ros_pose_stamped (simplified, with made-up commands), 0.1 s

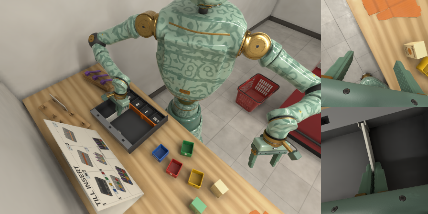R 332 -324 32, 26 -11 -96, -41 -91 0, 3. L 433 388 175, 31 13 -94, 41 -91 1, 80. Base. Camera 812 89 857, -58 -20 -79, -34 94 2
right_pose: {position: {x: 0.3316, y: -0.3239, z: 0.0325}, orientation: {x: 0.968, y: -0.206, z: 0.143, w: 0.029}}
right_gripper: {position: 0.0032}
left_pose: {position: {x: 0.4328, y: 0.3883, z: 0.1751}, orientation: {x: -0.963, y: -0.207, z: -0.170, w: 0.032}}
left_gripper: {position: 0.0800}
base: {forward: 0.0000, left: 0.0000, turn_left: 0.000}

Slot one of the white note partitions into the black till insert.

right_pose: {position: {x: 0.3319, y: -0.3239, z: 0.0312}, orientation: {x: 0.968, y: -0.206, z: 0.143, w: 0.029}}
right_gripper: {position: 0.0202}
left_pose: {position: {x: 0.4330, y: 0.3880, z: 0.1750}, orientation: {x: -0.963, y: -0.207, z: -0.170, w: 0.032}}
base: {forward: 0.0001, left: 0.0000, turn_left: 0.000}
